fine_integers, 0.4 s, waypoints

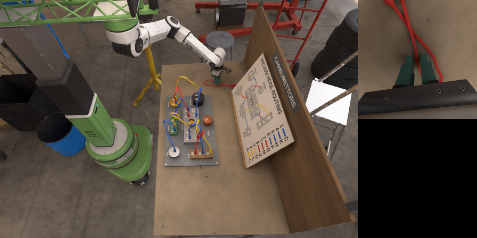R 800 251 24, 6 -4 -100, -48 -88 1, 19. Base. Camera 593 -786 1125, -5 55 -84, 100 0 -7
79970,25081,2409,30175,-7722,1012,1908,0,0,0

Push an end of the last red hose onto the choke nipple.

79970,25081,1409,30194,-7722,1025,1908,4,3,-1
